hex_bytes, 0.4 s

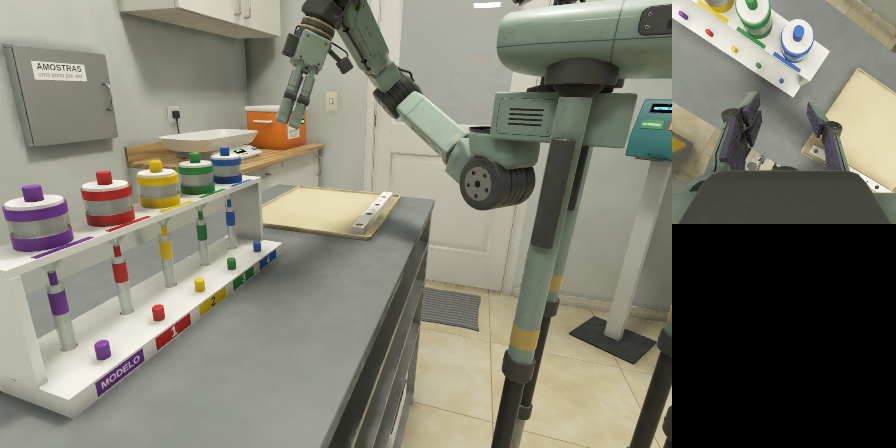R -92 43 780, -35 93 -8, -23 0 97, 60. Base. Camera 343, 1 32 95, 100 -2 0

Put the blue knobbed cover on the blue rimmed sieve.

7BB7F27EE8008008007FB800800800
